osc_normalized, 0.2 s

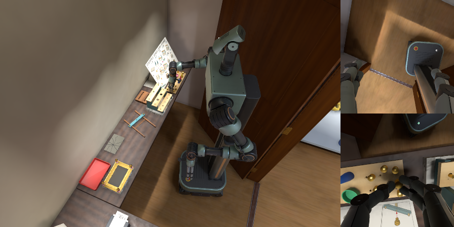R 347 -466 63, 1 0 -100, 40 92 0, 6, tips 0 -12 145, 12 11 146, -12 11 146. L 186 281 73, 0 9 -100, 3 -100 -9, 126, tips 0 75 145, 12 -74 147, -12 -74 147. Base. Camera 292 873 1513, 3 -59 -81, -100 -7 1

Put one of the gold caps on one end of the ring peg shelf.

[-0.038, 0.211, 0.129, 0.005, -0.003, 0.032, 1.00, 0.000, 0.000, 0.000, 0.000, 0.000, 0.000, 0.000, 0.000, 0.000, 0.000, 0.000, 0.000, 0.000, 0.000, 0.000, -1.00, 0.000, 0.000, 0.000, 0.000, 0.000, 0.000, 0.000, 0.000, 0.000, 0.000, 0.000, 0.000]
